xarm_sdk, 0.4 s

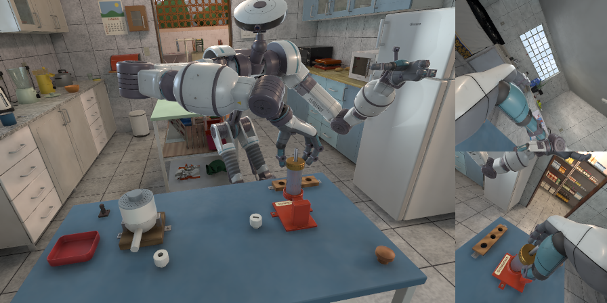R 685 -250 1014, -5 1 -100, 26 97 0, 63, tips 21 16 153, 34 99 154, 9 99 154. L 738 104 1262, 1 -99 17, -100 -2 -8, 119, tips 21 14 152, 30 -130 154, 6 -130 154. Camera 1193 -757 1388, -80 42 -44, 49 87 -5
right.set_servo_cartesian([684.8, -249.8, 1013.8, -179.7, -3.0, 164.8])
right.set_gripper_position(448)
right.move_thumb(21.4, 16.1, 152.8)
right.move_index(34.0, 99.0, 154.3)
right.move_middle(8.6, 99.4, 154.1)
left.set_servo_cartesian([737.6, 104.0, 1262.3, -25.5, -79.4, 116.3])
left.set_gripper_position(850)
left.move_thumb(21.4, 13.5, 151.9)
left.move_index(29.9, -129.6, 153.6)
left.move_middle(5.8, -130.1, 154.5)

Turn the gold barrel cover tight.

right.set_servo_cartesian([684.5, -248.0, 1013.1, -179.8, -3.3, 213.4])
right.move_thumb(21.4, 16.4, 152.8)
right.move_index(34.0, 98.8, 154.3)
right.move_middle(8.6, 99.2, 154.1)
left.set_servo_cartesian([737.8, 104.1, 1262.0, -25.4, -79.4, 116.2])
left.move_thumb(21.3, 13.5, 151.9)
left.move_index(30.0, -129.5, 153.6)
